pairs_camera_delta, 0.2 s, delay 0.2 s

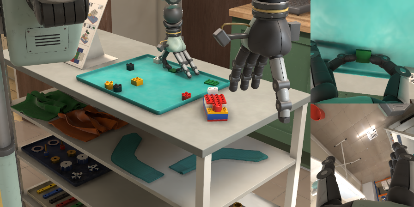R 192 -12 911, 1 92 40, -29 -38 88, 126, tips 0 -75 145, 23 74 147, 0 74 147, -23 74 147. L 75 -127 2021, 4 93 37, -72 -23 65, 27, tips 0 25 128, 23 -99 133, 0 -20 130, -23 -99 133. Base. Camera 702, -1 -92 -40

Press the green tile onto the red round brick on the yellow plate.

R: position x=+0 y=+0 z=+0 | L: position x=+0 y=-1 z=+0 rotation rx=-0.1 ry=+0.0 rz=+0.0 grip=-15 thumb thumb_x=+0 thumb_y=-3 thumb_z=-1 index index_x=+0 index_y=+7 index_z=+5 middle middle_x=+0 middle_y=+4 middle_z=-1 ring ring_x=+0 ring_y=+7 ring_z=+5 | base forward=+0 left=+0 turn_left=+0.0
